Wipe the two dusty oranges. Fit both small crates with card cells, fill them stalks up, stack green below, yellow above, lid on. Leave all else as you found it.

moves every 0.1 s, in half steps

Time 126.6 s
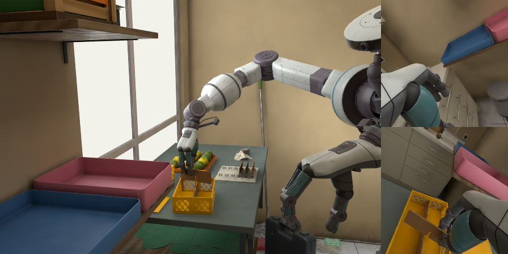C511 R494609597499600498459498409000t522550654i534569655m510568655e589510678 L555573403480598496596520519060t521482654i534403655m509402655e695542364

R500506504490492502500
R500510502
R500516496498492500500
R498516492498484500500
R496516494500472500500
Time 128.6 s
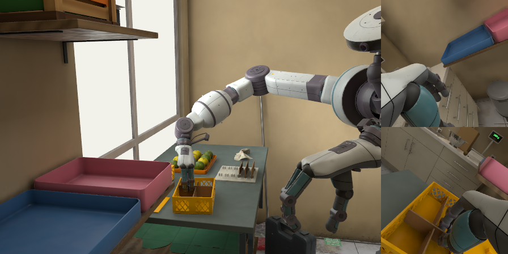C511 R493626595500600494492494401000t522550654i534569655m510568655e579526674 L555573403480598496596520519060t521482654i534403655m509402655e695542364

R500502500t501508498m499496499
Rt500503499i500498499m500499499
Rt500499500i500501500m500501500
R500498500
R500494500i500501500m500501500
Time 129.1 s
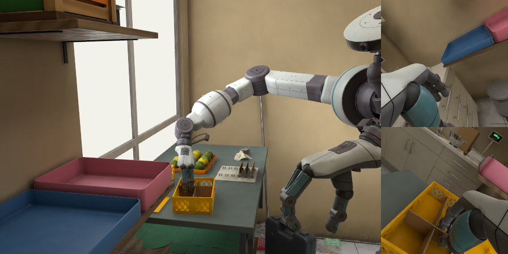C511 R493626595500600494492494401001t522548654i534570655m510569655e579526674 L555573403480598496596520519060t521482654i534403655m509402655e695542364

R500488500t500499500i500501500
R500468500t500497500i500503500m500503500
R500444500t500492499i500506500m500506499
R504422502500504500500t500494499i500505500m500504499
R508414508500512500500i500502500
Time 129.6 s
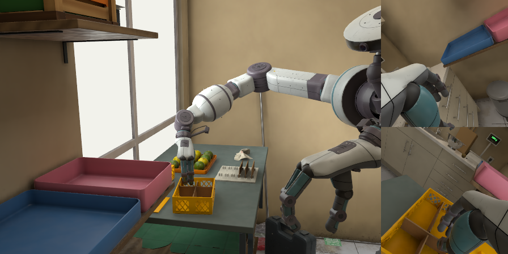C511 R493616595500600494491494401012t522542653i534575654m510574654e582522675 L555573403480598496596520519060t521482654i534403655m509402655e695542364

R515426519502522498500t500499500i500499500
R523448531502532498500
R536472543500538498500
R544486556500540498500
R550494562500538498500
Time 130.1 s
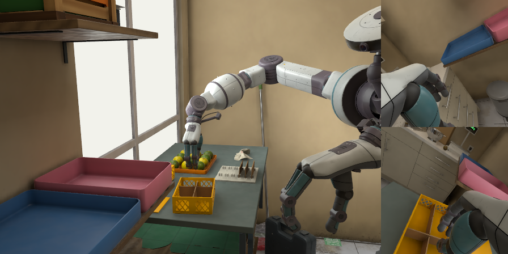C511 R500604604500600494464495407013t522541653i534575654m510574654e598514686 L555573403480598496596520519060t521482654i534403655m509402655e695543364

R552496564502538500500
R554500564502538500500
R554500564502538498500
R554500566502538498500
R554500566502538498500
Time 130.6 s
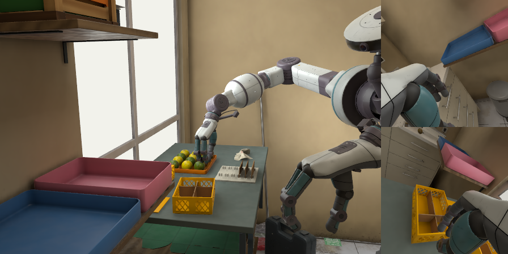C511 R514603621499600496435496424013t522541653i534575654m510574654e623518698 L555573403480598496596520519060t521482654i534403655m509402655e695543364

R552500562502536498500
R548500558502534498500
R544500556502534498500
R546502558502534498500e594642506
R548500562502536498500e590636493
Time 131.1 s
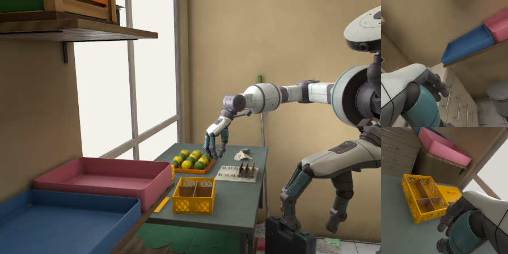C511 R526604636498600496415496448013t522541653i534574654m510574654e650547704 L555573403480598496596520519060t521482654i534403655m509402655e695542364

R552500566502538498500e585620483
R553500568504538498500
R553500570504538498500
R553500570504538498500
R553500568502538496500
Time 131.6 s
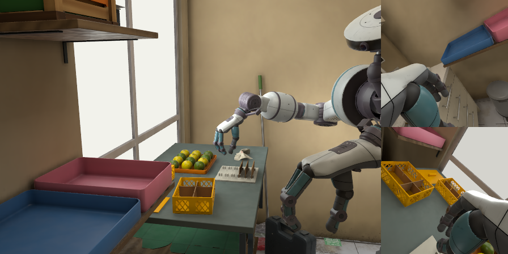C511 R539604653497600497402497480013t522541653i534574654m510574654e671575698 L555573403480598496596520519060t521482654i534403655m509402655e695542364

R555500568502540496500
R555500568502540496500
R554504566504538496500
R548508562504536496500
R540520554504532498500
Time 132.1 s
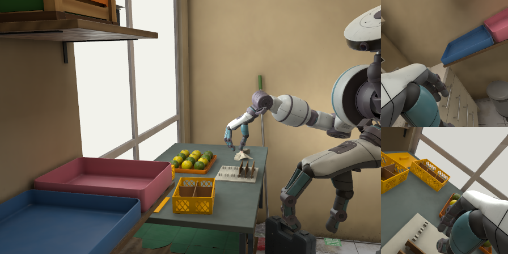C511 R553605669498600499401498514013t522541653i534574654m510574654e686587691 L555573403480598496596520519060t521482654i534403655m509402655e695542364

R532534543502524498500
R523544529502512498500e533512483
R511544514502504498500
R506534506
hold
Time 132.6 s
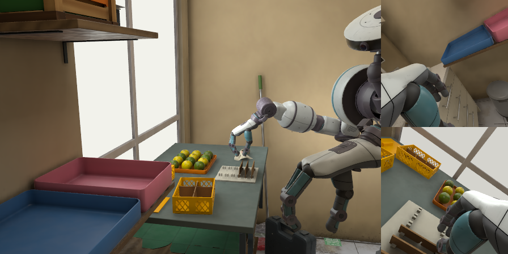C511 R558614676499600500403499525013t522541653i534574654m510574654e693591687 L555573403480598496596520519060t521482654i534403655m509402655e695542364

R500504500
hold
hold
R500516500
R500536500500502498500
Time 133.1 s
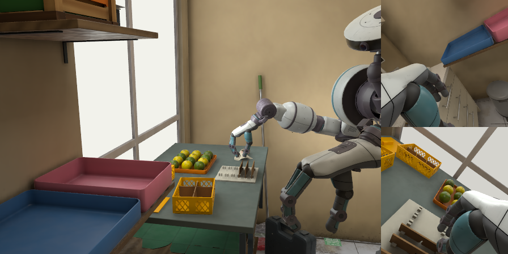C511 R558616676499600500403499525013t522541653i534574654m510574654e693592686 L555573403480598496596520519060t521482654i534403655m509402655e695542364

R500548500
R500548500
R500540500
R500530500
R500516500
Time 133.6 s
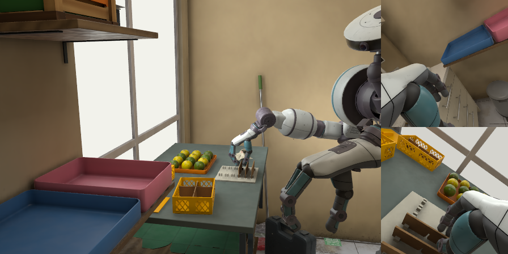C511 R558626676500600500403500526013t522541653i534574654m510574654e695594684 L555573403480598496596520519060t521482654i534403655m509402655e695542364

hold
hold
hold
Rt500501500
hold
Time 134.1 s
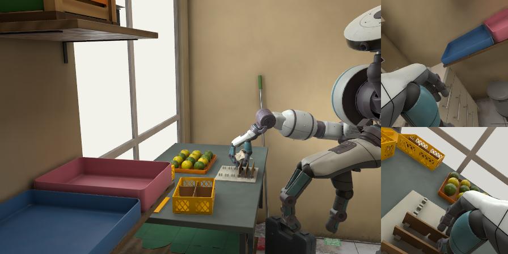C511 R558627676500600500403500526013t522542653i534574654m510574654e695594684 L555573403480598496596520519060t521482654i534403655m509402655e695542364

hold
hold
hold
Rt500499500
hold
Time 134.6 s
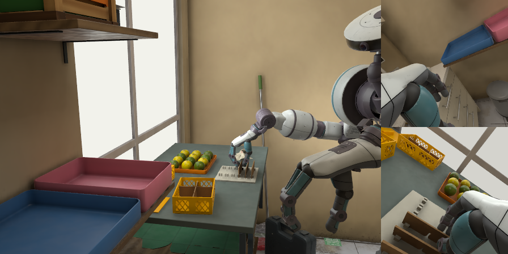C511 R558627676500600500403500526012t522542653i534574654m510574654e695594684 L555573403480598496596520519060t521482654i534403655m509402655e695542364

Rt500501500i500499500
R500502500t500504500i500495500m499496500
hold
Rt500504500i500495500m500496500
Rt500504500i500495500m500496500
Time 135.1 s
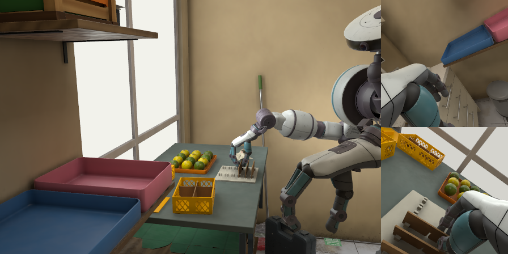C511 R558627676500600500403500526004t522545653i534570655m509571654e695594684 L555573403480598496596520519060t521482654i534403655m509402655e695542364

Rt500504500i500495500m500496500
R500498500t500502500i499497500m500496500
R500476500m500501500
R500448500t500505498i499497499m500500499
R498418498500496500500t500509497i499496498m500498498
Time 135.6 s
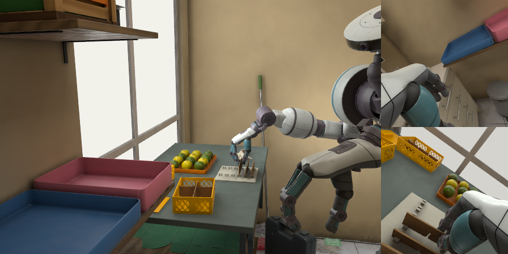C511 R558622676500600500403500526001t522547653i534567655m509569654e694593685 L555573403480598496596520519060t521482654i534403655m509402655e695542364

R494404492500490500500t501510497i499495498m499496498
R483412475500478498500t501509497
R470432457500468498500e451452538
R454458434500464498500e438448540
R443480418500462500500i499495498e430444539
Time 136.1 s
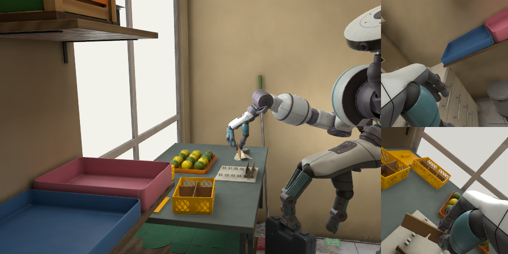C511 R552603667500600500400500506000t521548653i534567655m508568654e684583693 L555573403480598496596520519060t521482654i534403655m509402655e695542364

R437492410498462500500e424434539
R435498407498464500500e419428537
R435496407498464500500e413416535
R437498408498464502500e411400531
R441498414498468502500e407390522
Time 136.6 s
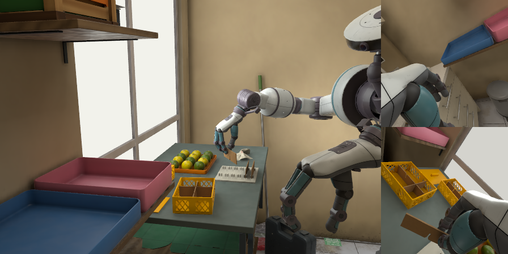C511 R537601646501600501403501476000t521548653i534566655m508568654e661562703 L555573403480598496596520519060t521482654i534403655m509402655e695542364

R447498420498470502500e411386515
R449498428498472502500
R453498430498472500500
R453498432498472500500
R449498426498472500500e395376468
